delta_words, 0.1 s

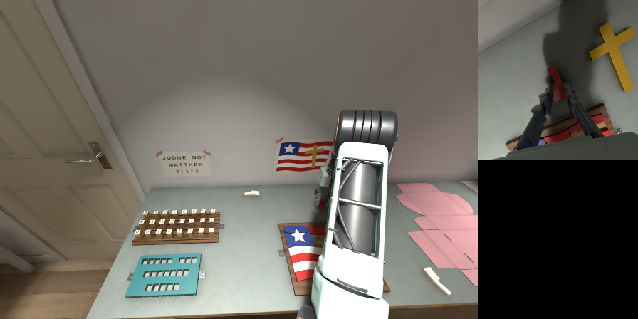R 388 654 540, 1 100 0, 99 -1 -16, 27. Base. Camera 1491, 0 60 80, 100 0 0

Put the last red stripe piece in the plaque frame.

R left 5 up 25 near 13 cw 6 close 10
